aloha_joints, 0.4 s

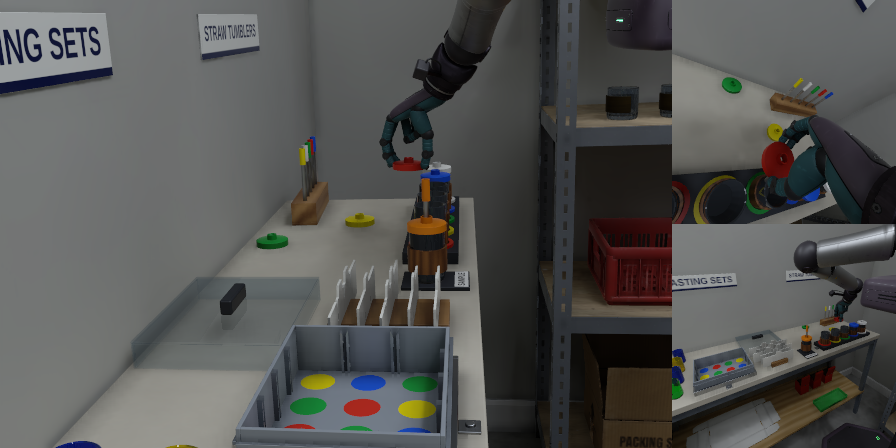R joints -40 97 -62 118 149 52 -73, 473 -143 138, 1 -1 -100, 87 -49 1, 51, tips 15 13 124, 24 79 125, 6 79 125, -10 43 56, -22 41 51. Torso joints 899. Base. Camera 374 1251 385, 16 -95 -25, -99 -16 -5
[-0.704, 1.700, -1.077, 2.053, 2.609, 0.899, -1.280, 0.53, 0.015, 0.013, 0.124, 0.024, 0.079, 0.125, 0.006, 0.079, 0.125, -0.010, 0.043, 0.056, -0.022, 0.041, 0.051, 0.899, 0.000, 0.000, 0.000]

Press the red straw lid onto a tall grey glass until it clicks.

[-1.047, 1.591, -0.956, 2.195, 2.670, 0.736, -1.221, 0.38, 0.016, 0.028, 0.122, 0.023, 0.071, 0.124, 0.006, 0.072, 0.124, -0.010, 0.042, 0.056, -0.021, 0.040, 0.052, 0.899, 0.000, 0.000, 0.000]
